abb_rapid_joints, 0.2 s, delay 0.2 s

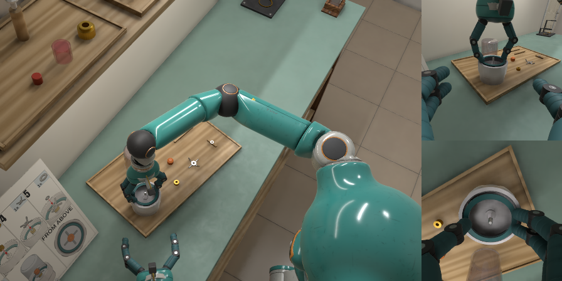R joints 106 56 -60 83 89 -99 23, 587 -171 86, -1 2 -100, 88 47 0, 52, tips 0 -35 145, 12 34 146, -12 34 146. L joints 70 58 -43 106 -59 25 -144, 549 -7 116, 25 -96 -17, -97 -25 1, 108, tips 0 63 145, 12 -62 147, -12 -62 147. Torso joints 359. Base. Camera 460 494 1321, -3 -57 -82, -99 -7 9
T_ROB_R: MoveAbsJ [105.9,56.0,-60.4,83.4,88.9,-98.8,22.5], vmax, fine, tool0;
T_ROB_R: g_MoveTo 51.7;
T_ROB_R: Set_thumb [0.0,-34.9,145.3];
T_ROB_R: Set_index [11.5,34.0,146.1];
T_ROB_R: Set_middle [-11.5,33.8,146.0];
T_ROB_L: MoveAbsJ [69.6,57.9,-43.1,106.1,-59.4,25.1,-143.6], vmax, fine, tool0;
T_ROB_L: g_MoveTo 107.9;
T_ROB_L: Set_thumb [0.0,63.4,145.3];
T_ROB_L: Set_index [11.5,-61.7,146.6];
T_ROB_L: Set_middle [-11.5,-61.7,146.6];
Set_torso [358.6];
Set_base [0.0,0.0,0.0];

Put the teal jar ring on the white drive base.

T_ROB_R: MoveAbsJ [105.9,56.0,-60.4,83.3,88.8,-98.8,22.5], vmax, fine, tool0;
T_ROB_R: g_MoveTo 53.3;
T_ROB_R: Set_thumb [0.0,-37.9,144.8];
T_ROB_R: Set_index [11.5,36.9,146.7];
T_ROB_R: Set_middle [-11.5,36.7,146.5];
T_ROB_L: Set_thumb [0.0,62.7,145.0];
T_ROB_L: Set_index [11.5,-62.4,146.2];
T_ROB_L: Set_middle [-11.5,-62.4,146.2];
Set_base [0.0,0.1,0.0];
